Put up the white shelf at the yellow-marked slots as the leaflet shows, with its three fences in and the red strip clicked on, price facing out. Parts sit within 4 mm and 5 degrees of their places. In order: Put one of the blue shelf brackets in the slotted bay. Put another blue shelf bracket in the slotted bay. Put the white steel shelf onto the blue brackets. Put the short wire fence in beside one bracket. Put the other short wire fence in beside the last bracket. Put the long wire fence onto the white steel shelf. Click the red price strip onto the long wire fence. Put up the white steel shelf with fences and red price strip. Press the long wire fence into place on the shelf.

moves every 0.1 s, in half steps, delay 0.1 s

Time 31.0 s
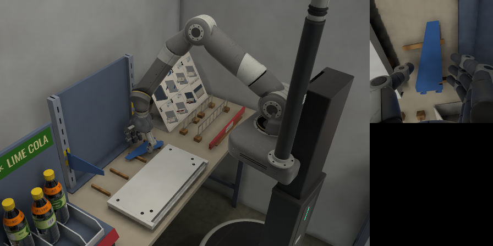C536 R459778588498600502429498570079t500448676i530550678m500550678r470550678e519630576

R502526501
R500516500
hold
R500498500
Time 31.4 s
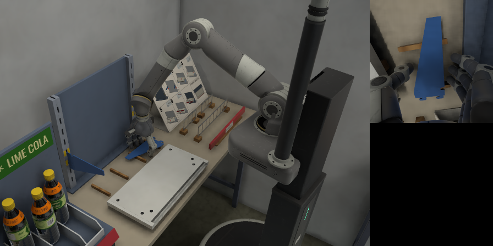C536 R459783588498600502429498571079t500448676i530550678m500550678r470550678e517634577

Rt500504500i500496500m500496500r500496500
Rt500512500i500488500m500488500r500488500
Rm500488500
Rt500512500i500488500m500488500r500488500
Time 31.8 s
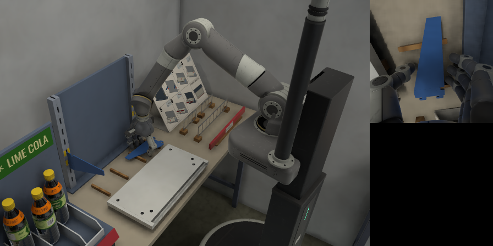C536 R459783588498600502429497571067t500453676i530544678m500544678r470544678e517633577

Rt500512500i500488500m500488500r500501500
Rt500508498i500497499m500498499r500495499
Rt500517495i500495498m500495498r500489497
Rt500524492i500493497m500489497r500483496
